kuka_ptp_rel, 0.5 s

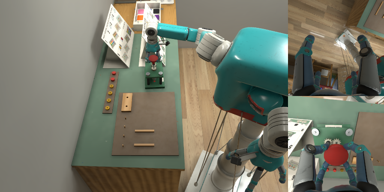R joints -57 20 72 101 61 -99 -54, -175 -649 200, -1 0 -100, 97 -26 -1, 52, tips 0 -32 123, 33 0 122, 0 33 122, -32 0 123. L joints 106 25 -65 79 -74 102 -11, 418 -7 507, 0 0 -100, 0 -100 0, 126, tips 0 73 123, 73 0 123, 0 -73 123, -73 0 123. Torso joints 663. Base. Camera 782 -120 1165, -53 -35 -77, -48 87 -6

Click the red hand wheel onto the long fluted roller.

R: PTP_REL {A1 0.18, A2 -0.40, A3 -0.16, A4 0.06, A5 -0.35, A6 0.22, A7 -0.19}
R: GRIP(37.2)
